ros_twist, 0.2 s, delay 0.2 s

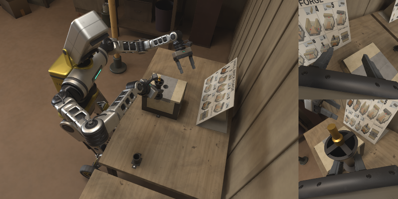R 434 53 309, 43 67 -61, 84 -54 0, 26. L 550 290 278, 54 -54 -65, -71 -71 0, 77. Base. Camera 583 -723 1193, -16 61 -78, 96 29 3

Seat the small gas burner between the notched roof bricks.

right_twist: {linear: {x: 0.022, y: 0.235, z: -0.002}, angular: {x: 0.00, y: 0.00, z: 0.00}}
right_gripper: {position: 0.000}
left_twist: {linear: {x: 0.000, y: 0.000, z: 0.000}, angular: {x: 0.00, y: 0.00, z: 0.00}}
left_gripper: {position: 0.077}
cmd_vel: {linear: {x: 0.000, y: 0.000}, angular: {z: 0.00}}
